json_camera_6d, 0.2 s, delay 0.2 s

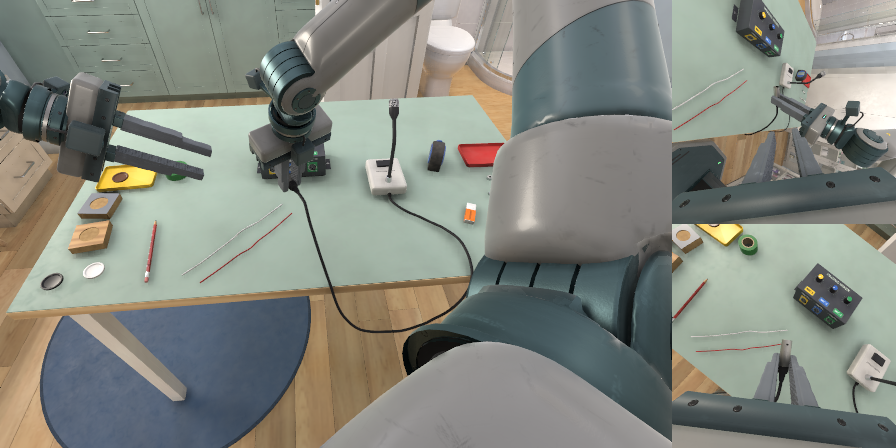R -92 -85 680, -14 40 91, 81 -47 34, 18. L -213 -98 532, 82 20 54, 45 -82 -37, 30. Camera 1398, 0 -67 -74
{"right": {"position": [-0.092, -0.085, 0.680], "rotation": [-0.561, -0.786, 0.258, 0.815, -0.471, 0.337], "gripper": 0.018}, "left": {"position": [-0.213, -0.098, 0.532], "rotation": [-0.364, -0.541, 0.758, 0.445, -0.816, -0.369], "gripper": 0.030}}

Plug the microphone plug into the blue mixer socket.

{"right": {"position": [-0.099, -0.089, 0.774], "rotation": [-0.257, -0.876, 0.408, 0.964, -0.205, 0.169], "gripper": 0.000}, "left": {"position": [-0.219, -0.096, 0.526], "rotation": [-0.358, -0.540, 0.762, 0.447, -0.816, -0.368], "gripper": 0.030}}
